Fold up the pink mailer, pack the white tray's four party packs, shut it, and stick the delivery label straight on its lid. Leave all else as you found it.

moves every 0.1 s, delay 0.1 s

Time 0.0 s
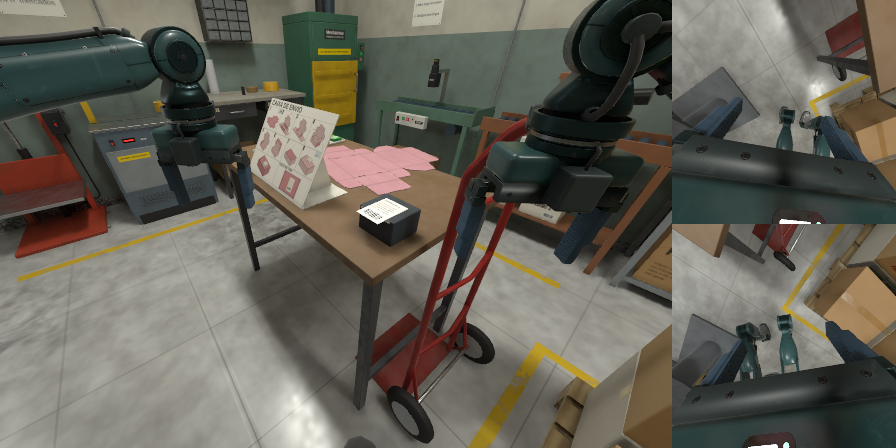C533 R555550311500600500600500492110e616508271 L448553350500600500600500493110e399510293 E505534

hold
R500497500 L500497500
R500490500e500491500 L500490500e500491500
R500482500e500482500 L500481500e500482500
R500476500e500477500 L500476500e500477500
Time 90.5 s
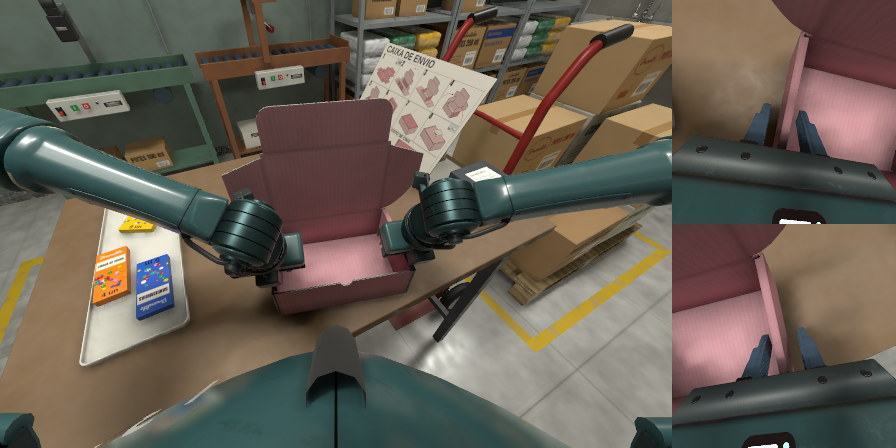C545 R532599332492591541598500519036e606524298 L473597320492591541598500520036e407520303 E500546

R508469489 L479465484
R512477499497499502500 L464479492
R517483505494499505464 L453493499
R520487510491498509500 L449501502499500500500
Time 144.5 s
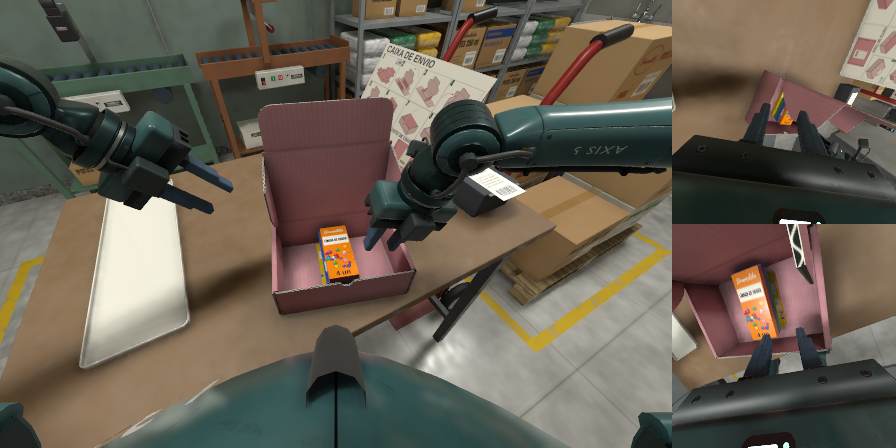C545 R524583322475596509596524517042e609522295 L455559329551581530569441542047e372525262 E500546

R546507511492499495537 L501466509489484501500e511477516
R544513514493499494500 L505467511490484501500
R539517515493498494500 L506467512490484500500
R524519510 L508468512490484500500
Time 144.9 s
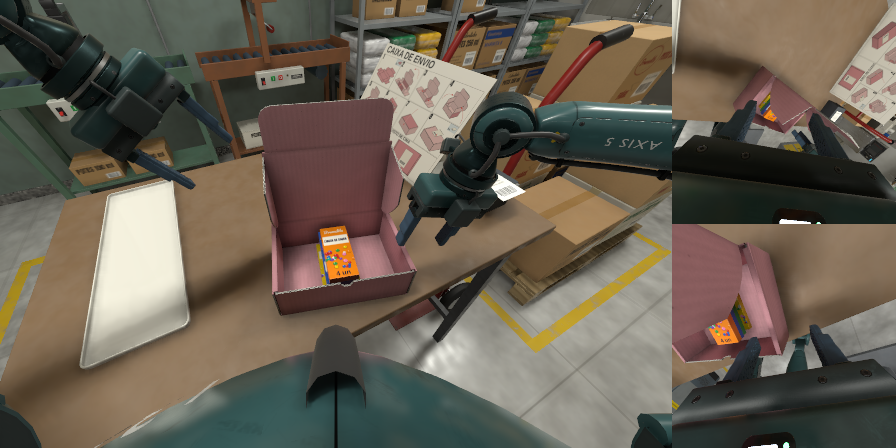C545 R542588327482598498597518518078e615525289 L456544333543586528557450566078e377516270 E500546

R509518504 L508469513489484501500
R501519500 L511470514489484501500
R499518500 L514471515490484501500e527472519
R500514500 L518476517490484501500
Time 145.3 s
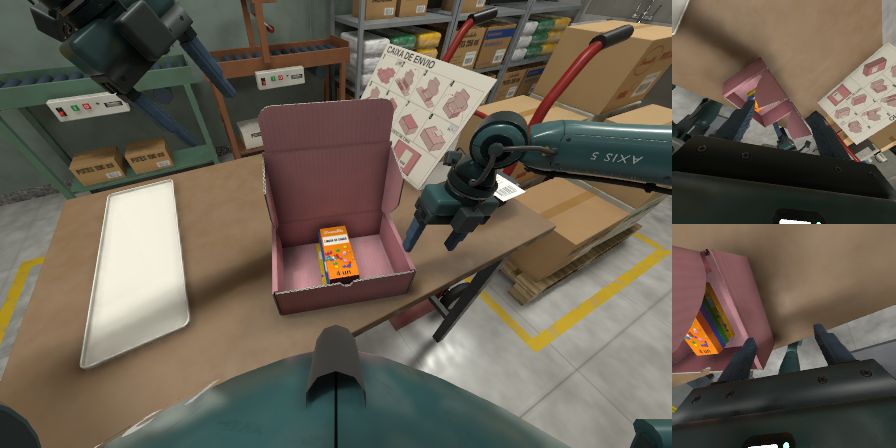C545 R544594328482598497597518518079e616528289 L461532339536590523539463584078e387505279 E500546

L522481520490484501500
L525489521490484501500
L528493521490484501500
L529498520490484500500
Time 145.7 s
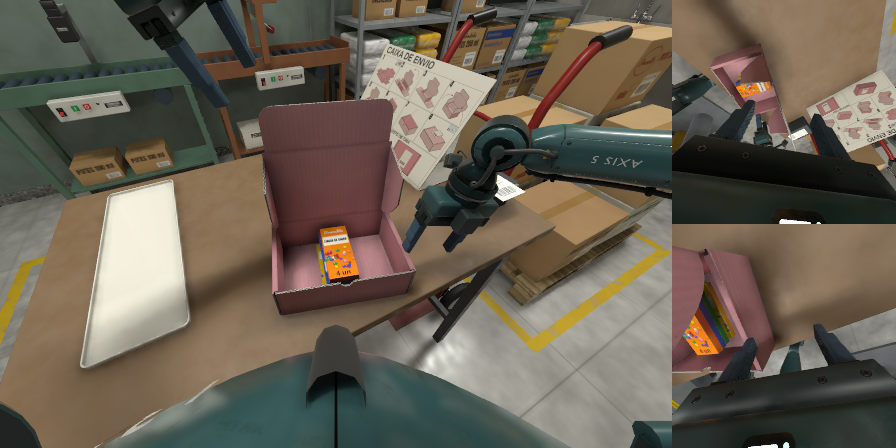C545 R545595329480598497596520518079e616529289 L471525347530594517518477596078e402497288 E500546

L530501521490484500500
L530502520490484501500
R500510500500501496500 L531501520490484501500
L531501520491485501500
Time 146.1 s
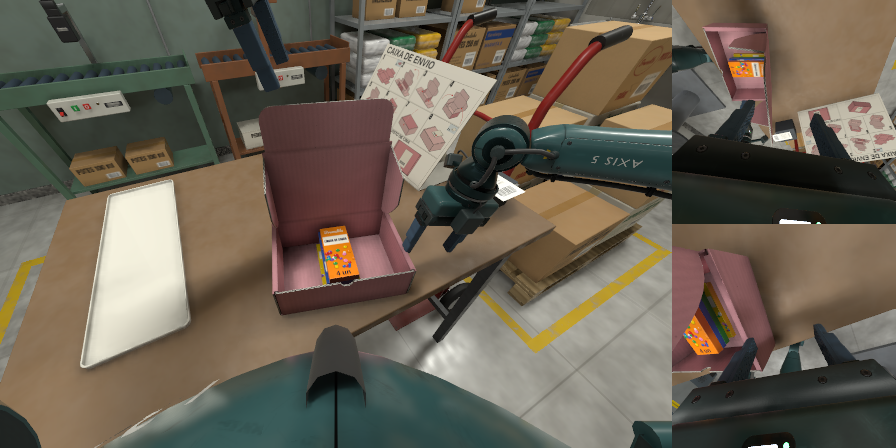C545 R544595329480598497596520518079e616529289 L484525355527596509495492600078e420494297 E500546

L529502520492486500500
L524502517495491500500
L517501513
L509500508
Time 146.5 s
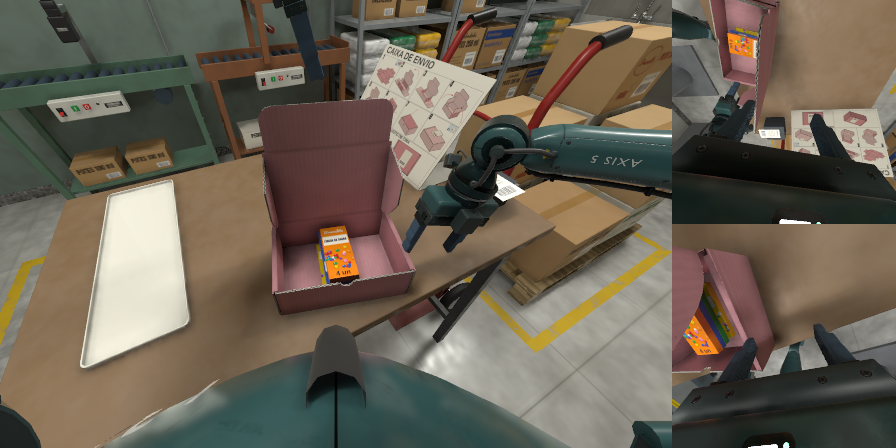C545 R544595328480598496596520518079e616529289 L493526361525597504482501598078e434495302 E500546

hold
R500510500 L500501502
hold
L500502501
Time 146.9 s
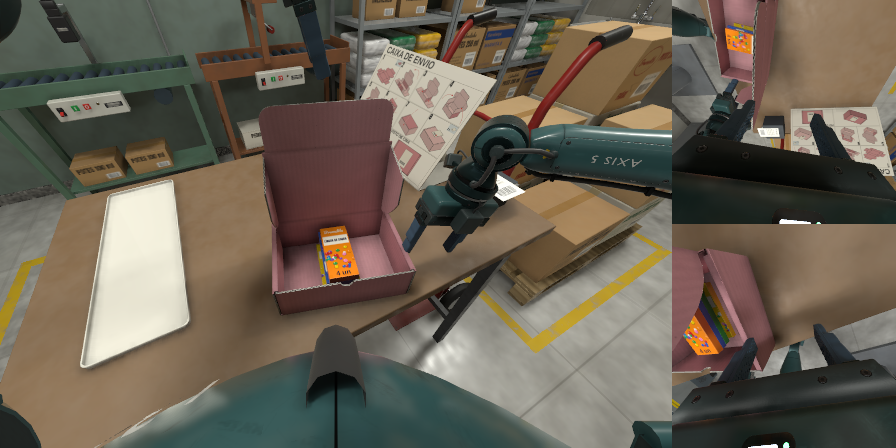C545 R545595329480598496596520518079e616529289 L495526362525597505482500598078e437496303 E500546

L500511498e492499498
L500520496e486500498
L499520497
L500515497
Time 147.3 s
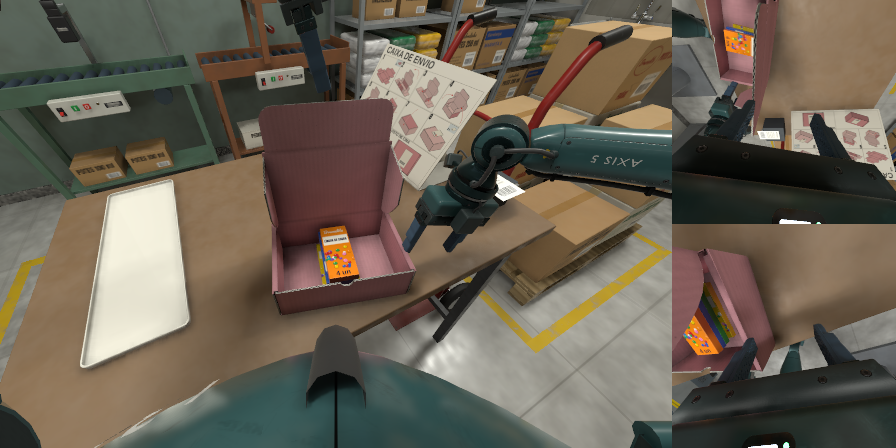C545 R545595329480598496596520518079e616529289 L495532360525597505482500598078e433496302 E500546

L502509489
L504506480
L504509478
L504513481
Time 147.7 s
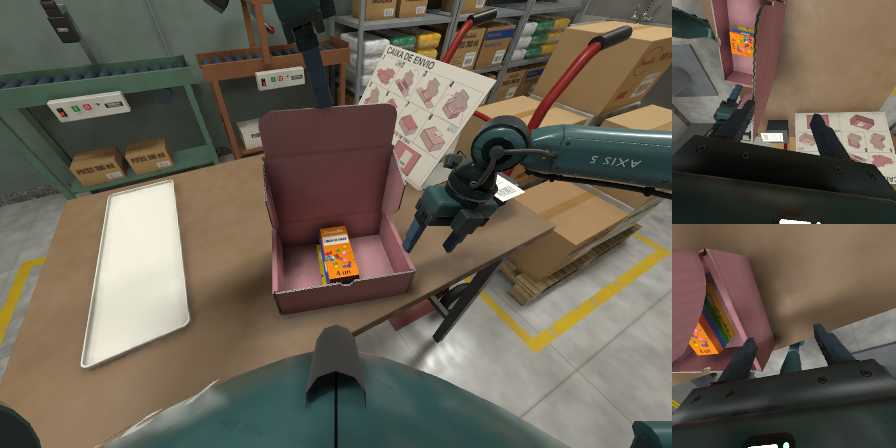C545 R545595329480598497596520518079e616529289 L496533353526596505482500598078e428495300 E500546

L503517485
L503520488
L502524491
L501526495
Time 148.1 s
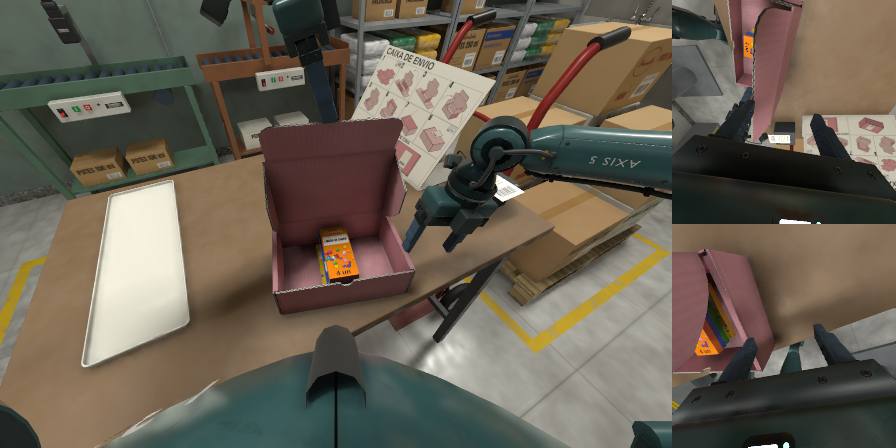C545 R545595329480598497596520517079e616529290 L497537346526596503482502598078e424495299 E500546

L501525496
L501520494
L502520489
L503520483
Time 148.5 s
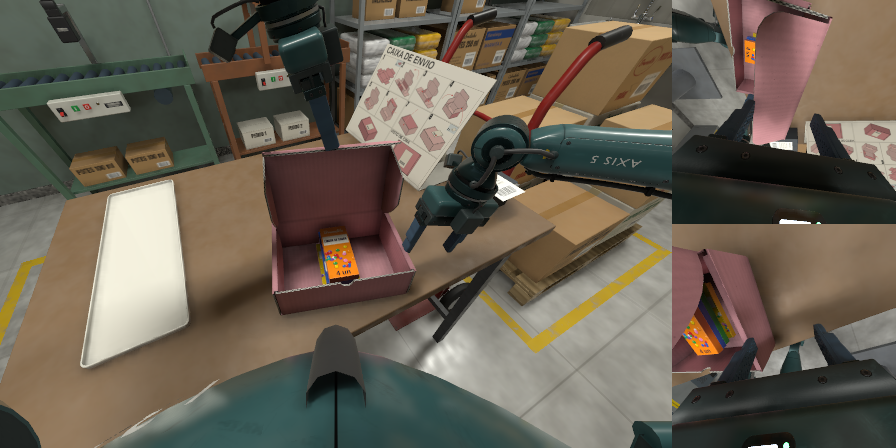C545 R545595329480598497596520518079e616529289 L498544343526597504482501598078e422496299 E500546

L504522477e492497495
L505523475e493497495
L504527476e495500498
L504529479e496502500
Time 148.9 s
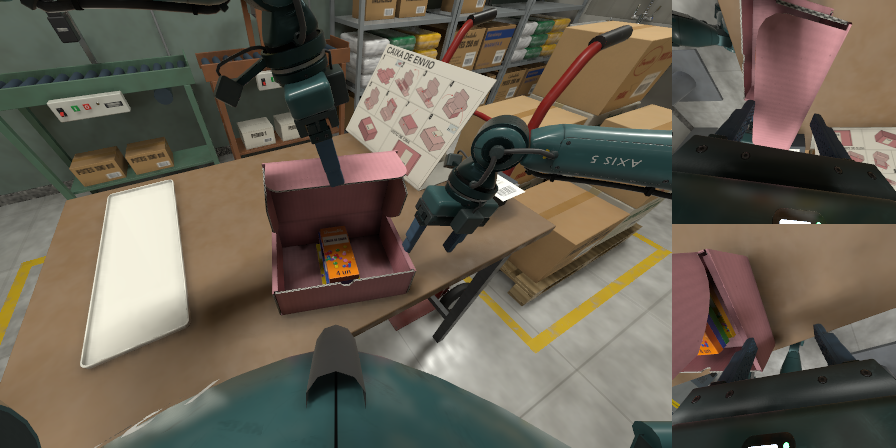C545 R545595329480598497596520518079e616529289 L500554332526597505482500598078e418495297 E500546

L503530485e498504502
L502529490e501506504
L501528494e501506504
L500527496
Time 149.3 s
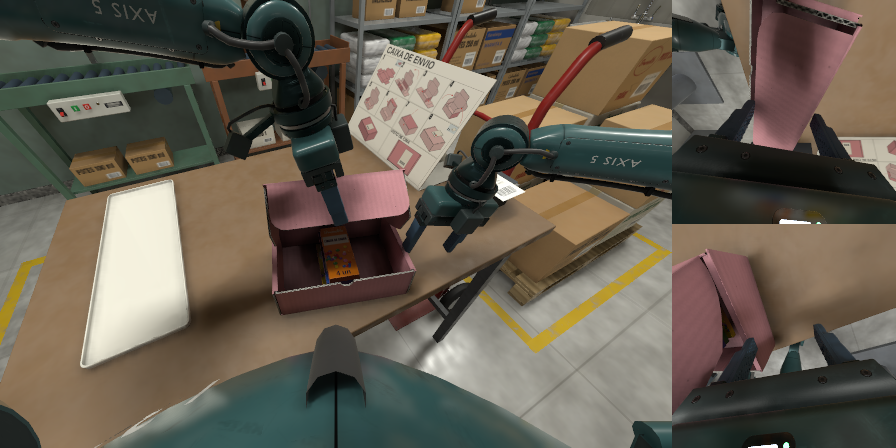C545 R545595329480598497596520518079e616529289 L501566326525597505482500598078e418497299 E500546

L500525498
L500523499
L500521500
L500520501
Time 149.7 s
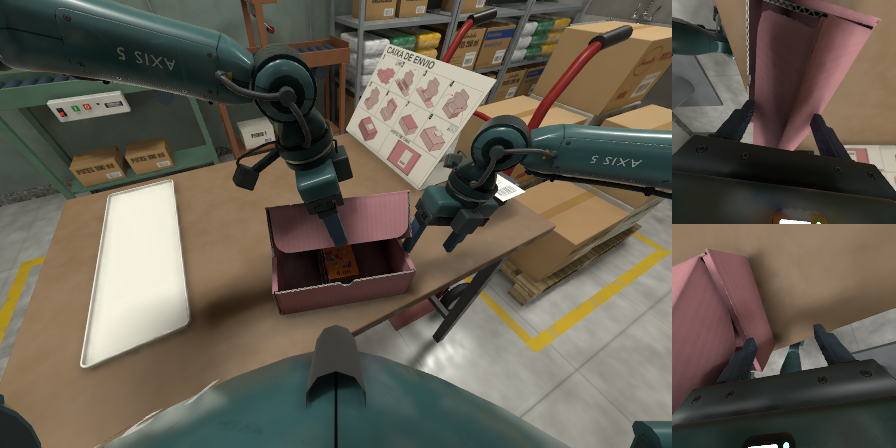C545 R545595329480598497596520518079e616529289 L501574325525597505482499598078e418500300 E500546

L500518500
L500515498
L501513496
L501513495
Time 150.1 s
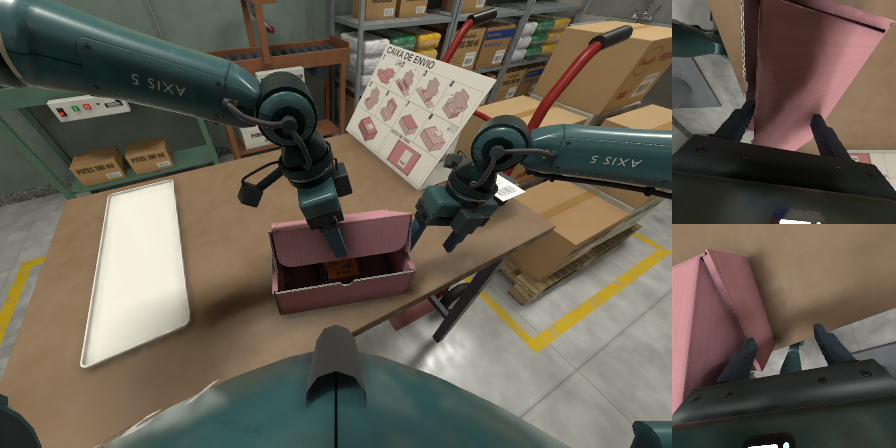C545 R545595329480598497596520518079e616529289 L501579324525597506482499598079e419501301 E500546

L501514492
L502514490
L502514487
L503514484
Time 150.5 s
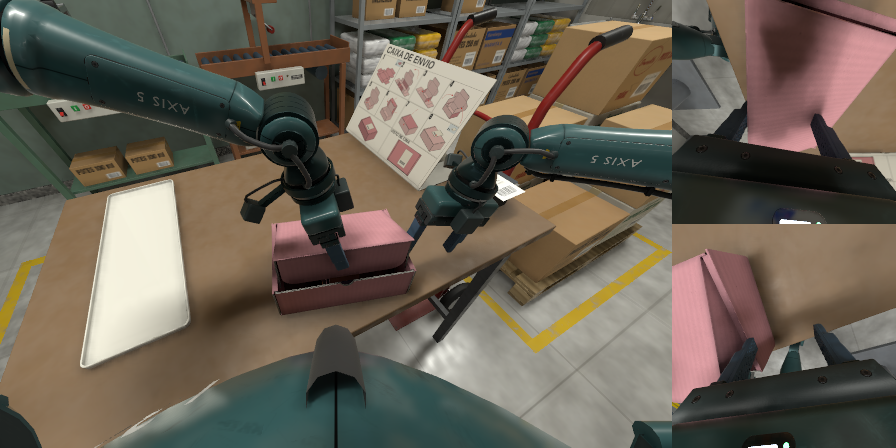C545 R545595328480598496596520518079e616529289 L502583321525597507482497598080e420501302 E500546

L503515483e506502503
L503514485e506501503
L503513490e505502503
L502511495e503504503
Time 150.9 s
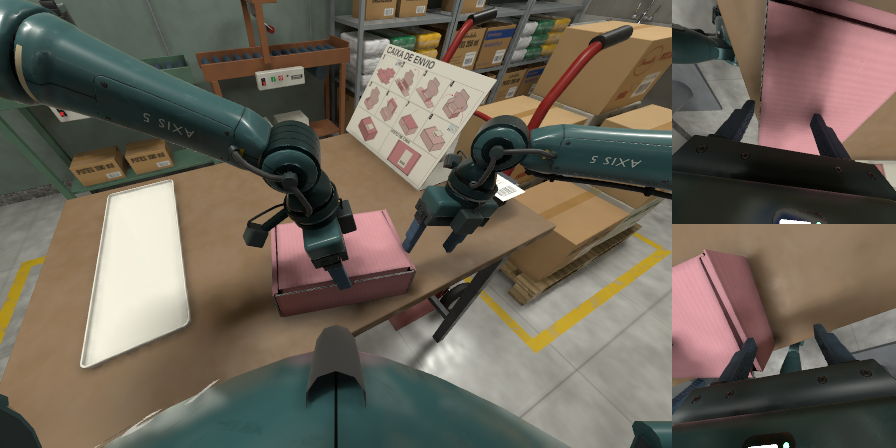C545 R545595329480598497596520518079e616529289 L503589315525597506482499598078e423502303 E500546

L501508498e501503502
L500503500e500501501
L500496500e498499499
L500487500e495496496
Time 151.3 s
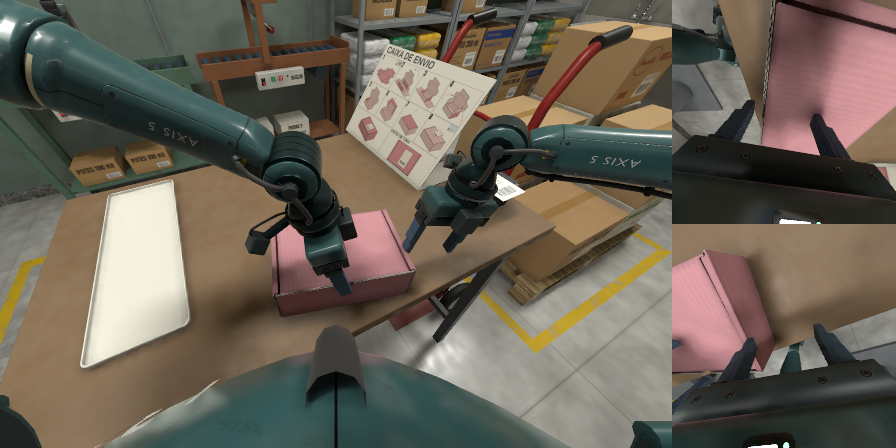C545 R544595328480598497596520518079e616529289 L503590314525597505482499598078e423502303 E500546

Re496497504 L500473502e492491492
L500465504e491488490
L500476503
L500491502
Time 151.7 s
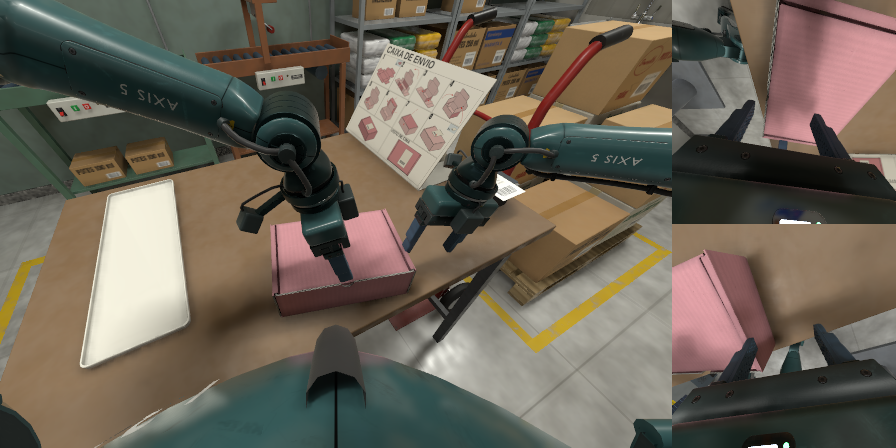C545 R545594329480598497596520518079e616528289 L503578315525597505482500598078e420498300 E500546

hold
hold
R500491500 L485500516501515502460
R500473500 L470498532503531504460
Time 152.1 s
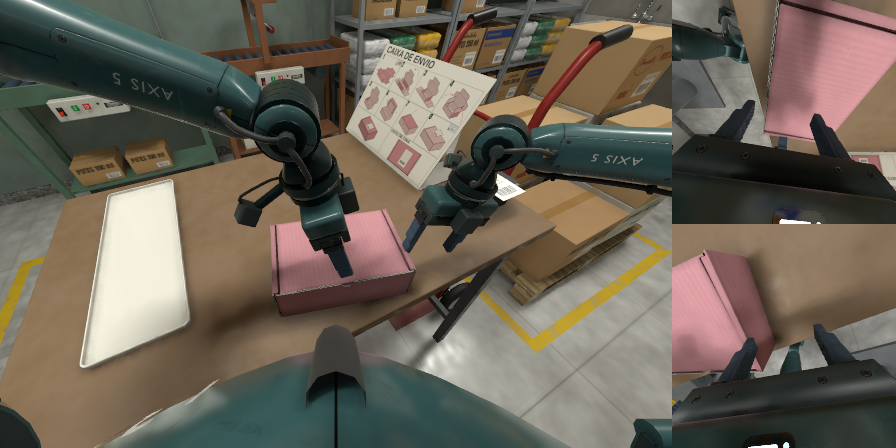C545 R545594328481598496597519517079e615527289 L501578317524597504490499599077e418499300 E500546

R498457500 L462497539504537504460
R500457499500503499460 L463496538504538504462
R503473502496515503460 L464497538504538505500e489515502
R504492506492528507460 L463497539504538506500e494511502
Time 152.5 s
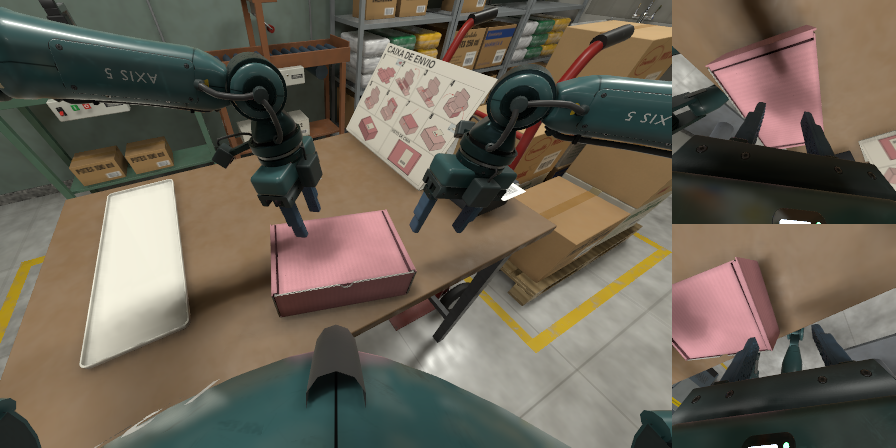C545 R545578328481598497598519509065e616522287 L485576333519598497543495590041e409509300 E500546

R505501507490535509500 L463497539505538505500e497510503
R505502507490537510500 L463496539505538505500
R505501508489537510500 L463496540505538505500
R507501509488537510500e509504488 L463497540504538505500
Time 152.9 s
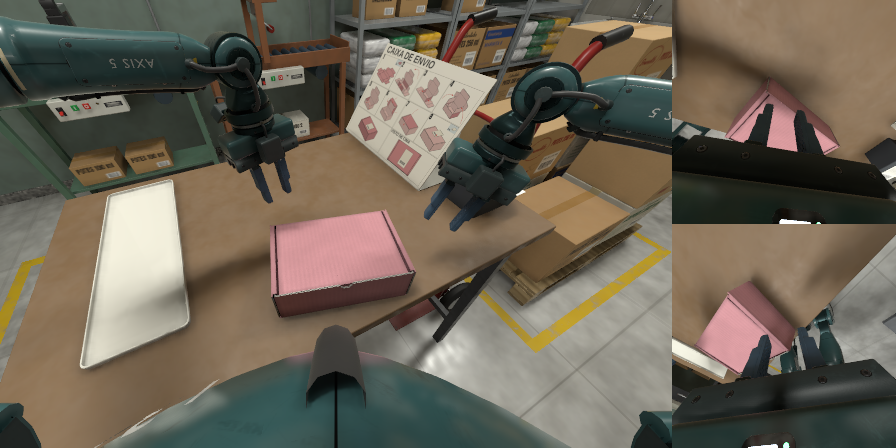C545 R547579331465594496585529455034e620525283 L470574350510599496584494554030e408513301 E500546

R508500511487536510500e508503489 L463497540504538505500
R508499511487535510500e508505489 L464496538504537505500
R509500511486535510500e508506489 L471496532504531505500
R511500512486535510500e508505488 L479498523503522504500
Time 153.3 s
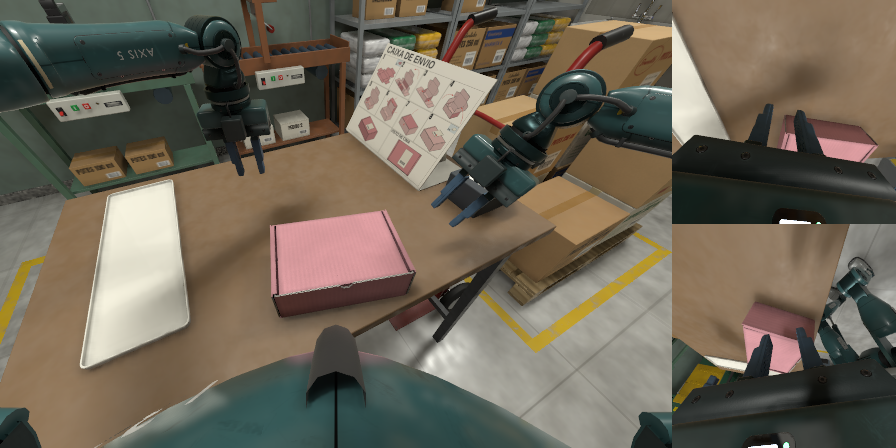C545 R550578335453588499552527419034e623526279 L456573364503600498599498511030e410516303 E500546

R512499512485535510500e508503487 L489499513502512502500
R513499512485534511500
R514498513485534512500
R515499513484534512500
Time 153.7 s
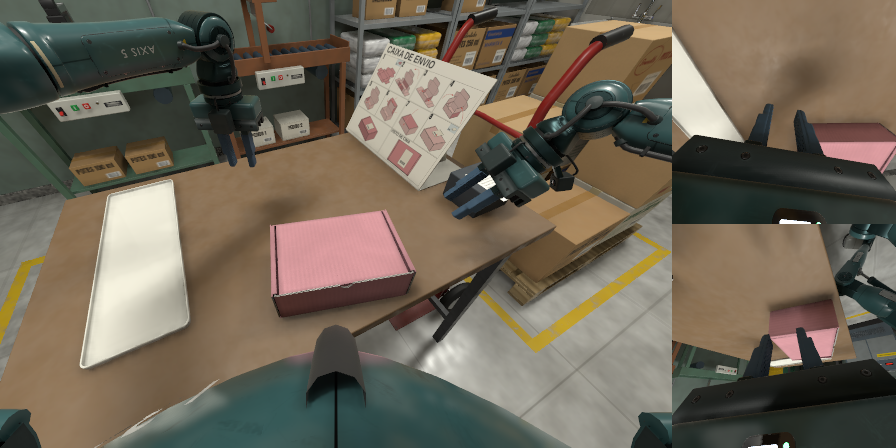C545 R556578341440580509495508400034e627529273 L452572368500600499600500496030e412517304 E500546

R517499514483533512500
R518499514483533513500
R519499513483532514500
R521500513483532514500
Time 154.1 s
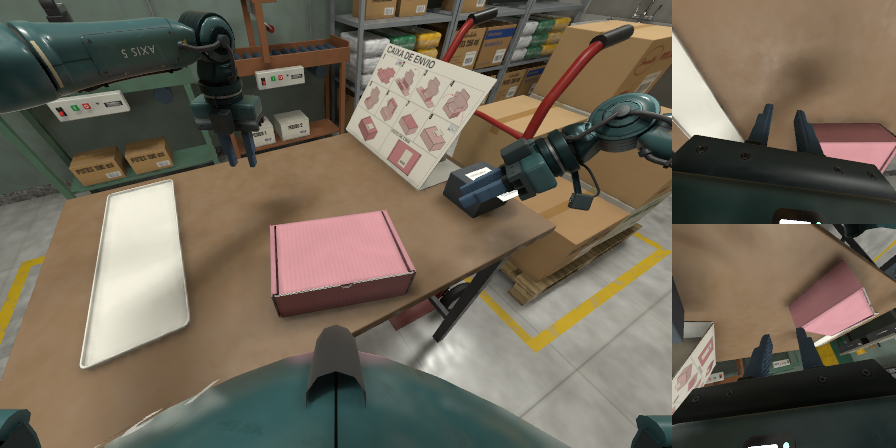C545 R563577347433571521450478416034e630531268 L452572368500600500600500496030e412517304 E500546

R523500513483532515500
R524500513483532516500
R526500512483531517500
R527501512483530517500e503500488
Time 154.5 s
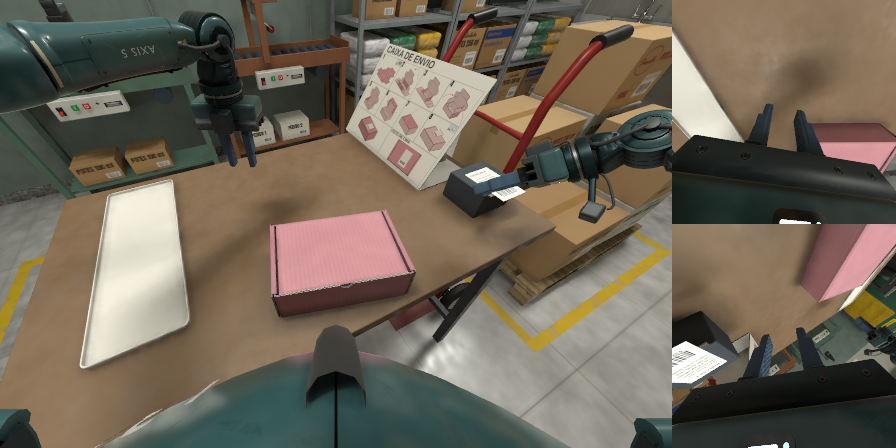C545 R573577352431563536428447455034e632533262 L452572368500600500600500496030e412517304 E500546

R529501511483530518500
R530500511483530518500
R532503509483530519500
R533503509484529520500
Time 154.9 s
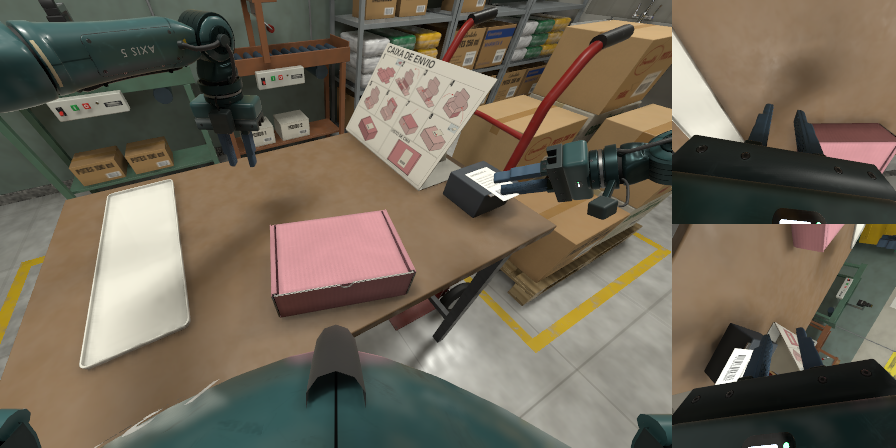C545 R584578356434557549434425497034e633533258 L452572368500600500600500496030e412516304 E500546

R535503508485529521500
R534503506486527520500
R522503503491517513500
R508501501
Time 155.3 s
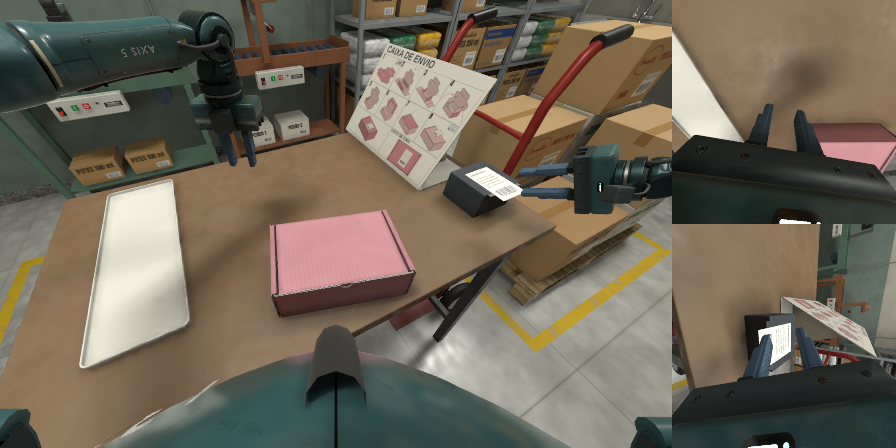C545 R598579359441550563464414535034e634535252 L452572368500600500600500496030e412516304 E500546

R500500500500501500500
hold
hold
hold
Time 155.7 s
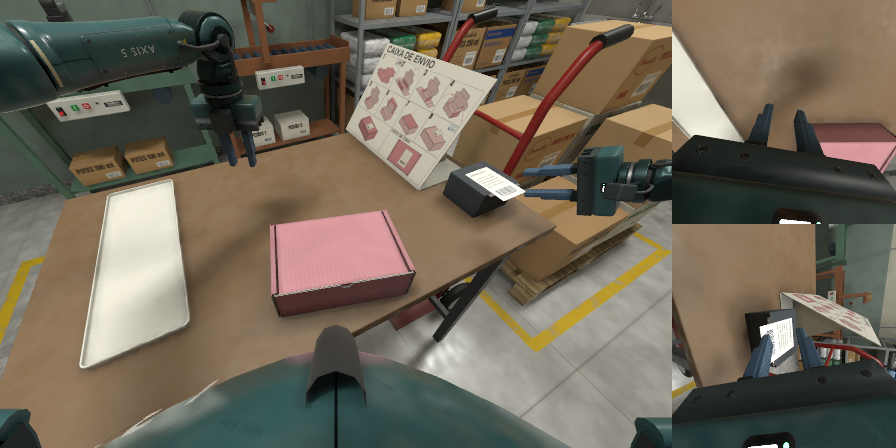C545 R599579359442550564466414537034e635536251 L452572368500600500600500496030e412516304 E500546

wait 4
B499499501
B498495503
B495490507
B493484510
B490479513
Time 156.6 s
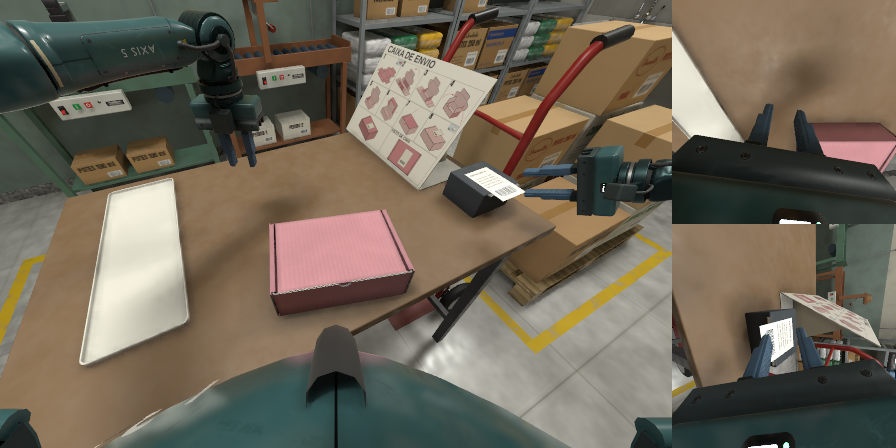C545 R599579359442550564466414537034e636536251 L452572368500600500600500496030e413516303 E500546

B488474516
B486470519
B485467522
B484465523
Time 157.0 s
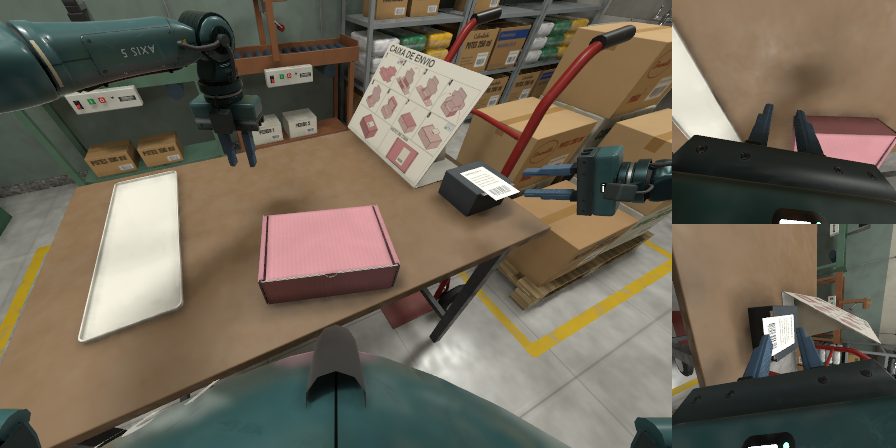C545 R599579359442550564466414537034e636536252 L452572368500600500600500496030e413516303 E500546

B484463524
B483462524
B483462525
B483463524
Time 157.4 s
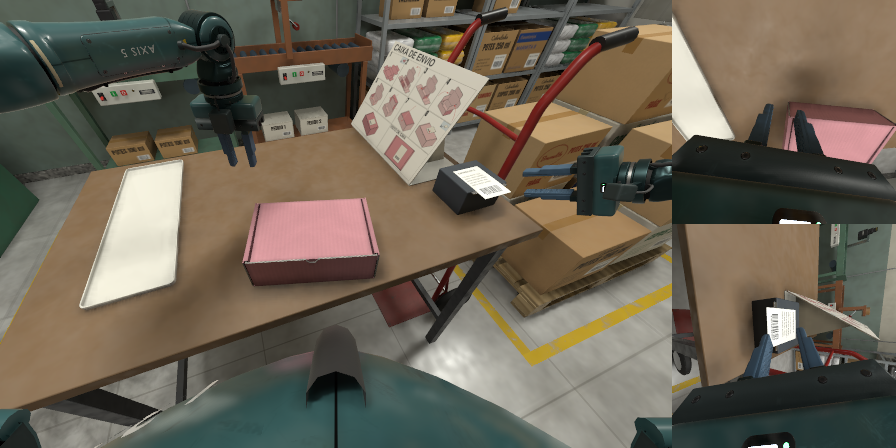C545 R599579359442550564466414537034e635536251 L452572368500600500600500496030e412516304 E500546

B484465523
L500500500 B485467521
B486470520
B488474517
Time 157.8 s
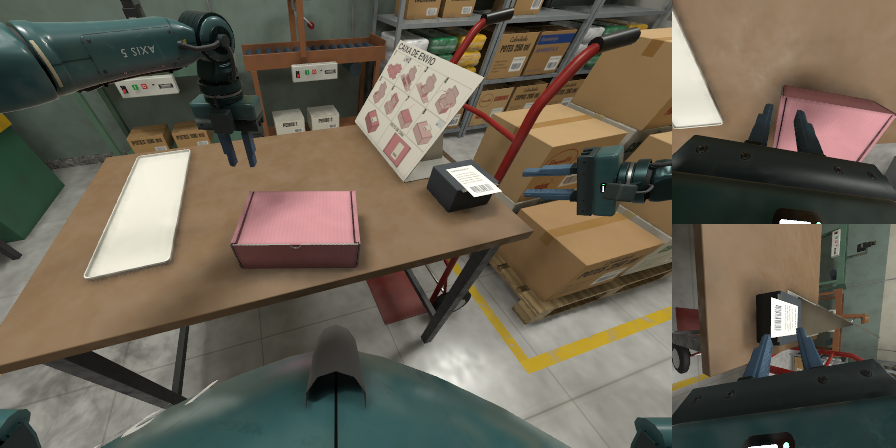C545 R599579359442550564466414537034e636536252 L452572368500600500600500496030e413516303 E500546

B490478514
B492483511
B494488508
B497494505
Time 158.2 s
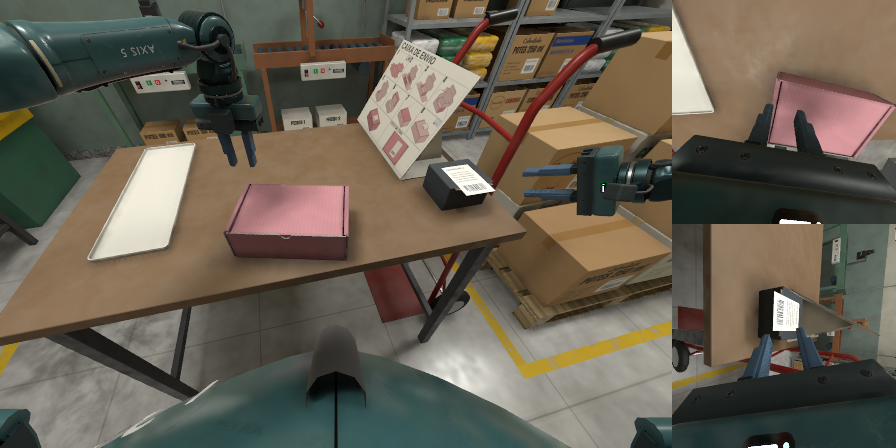C545 R599579359442550564466414537034e635536252 L452572368500600500600500496030e412516304 E500546

hold
hold
hold
hold
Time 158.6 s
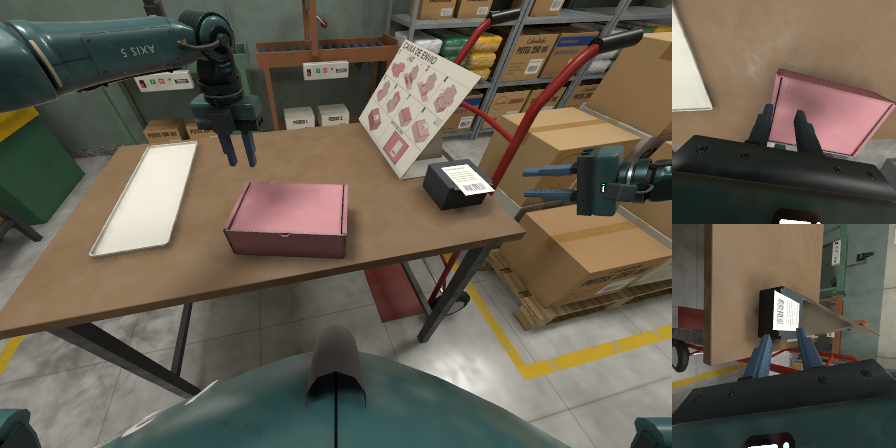C545 R599579359442550564466414537034e635536251 L452572368500600500600500496030e412516304 E500546

R497506503505500505496
R493513506511500510500
R493517507513500512500
R494516507513500513500
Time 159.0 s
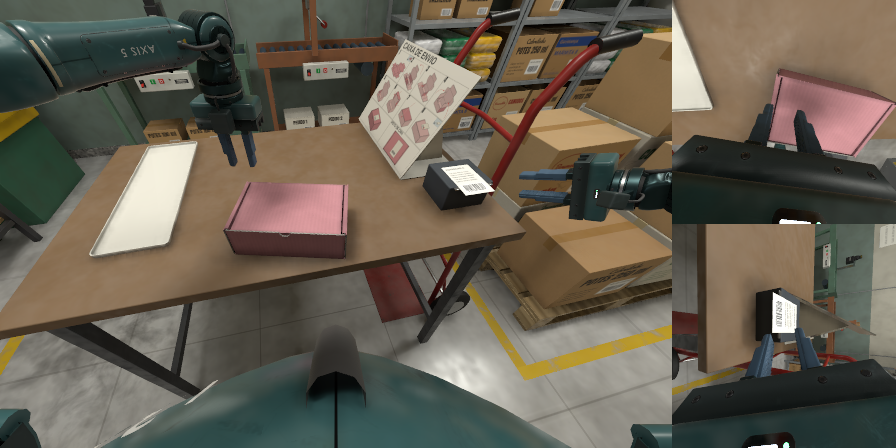C545 R597583361437538568474408528030e634538254 L452572368500600500600500496030e412516304 E500546

R494515507514500513500
R495515508514501512500
R495514507514501512500
R494513507513501512500
